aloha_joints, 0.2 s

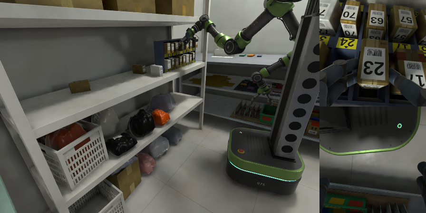R joints -5 -45 100 3 -95 4, 31 -219 525, 0 0 -100, 100 0 0, 126, tips 0 -75 146, 12 74 147, -12 74 147. L joints -39 41 84 -56 -97 -69, 699 -111 1020, 70 -17 -69, 23 97 0, 35, tips 0 26 145, 12 -26 146, -12 -26 146. Torso joints 527. Base. Camera 280 1259 1114, 39 -82 -41, -91 -41 -6
[-0.682, 0.708, 1.474, -0.972, -1.696, -1.200, 0.28, 0.000, 0.026, 0.145, 0.012, -0.026, 0.146, -0.012, -0.026, 0.146, -0.083, -0.778, 1.737, 0.054, -1.655, 0.069, 1.00, 0.000, -0.075, 0.146, 0.012, 0.074, 0.147, -0.012, 0.074, 0.147, 0.527, 0.000, 0.000, 0.000]

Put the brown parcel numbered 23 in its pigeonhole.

[-0.679, 0.715, 1.455, -0.969, -1.688, -1.191, 0.16, 0.000, 0.017, 0.143, 0.012, -0.019, 0.144, -0.012, -0.017, 0.145, -0.081, -0.778, 1.738, 0.053, -1.657, 0.067, 1.00, 0.000, -0.075, 0.146, 0.012, 0.074, 0.147, -0.012, 0.074, 0.147, 0.527, 0.000, 0.000, 0.000]
